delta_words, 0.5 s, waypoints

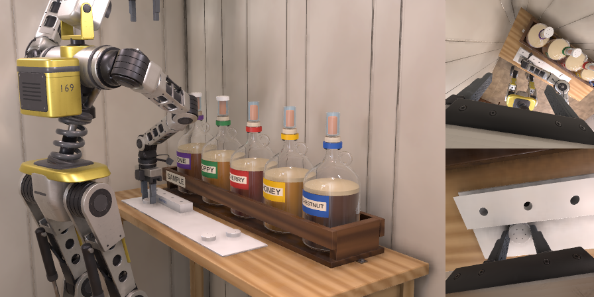R -278 568 2077, 0 100 0, 63 0 -78, 44. L -280 -82 2163, -1 100 0, 77 0 -64, 110. Base. Camera 589, 0 18 98, 100 1 0

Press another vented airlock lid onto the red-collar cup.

R right 11 up 41 near 5 tipaway 0 close 9 B500500500
